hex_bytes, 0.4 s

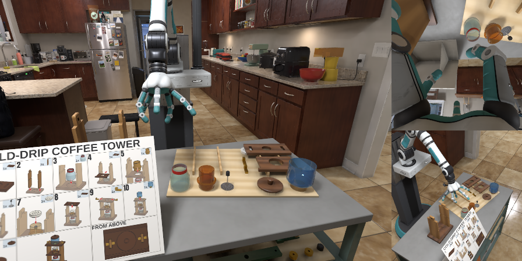R -126 238 710, 1 93 -38, 67 -28 -68, 158, tips 0 -118 127, 41 -13 147, 69 95 129, -69 95 129, -41 -13 147. Base. Camera 502, -1 37 93, 100 2 0

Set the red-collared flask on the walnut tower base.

A02918BA5A9C995C42000800800800800800800800800800800800800800800800800800800
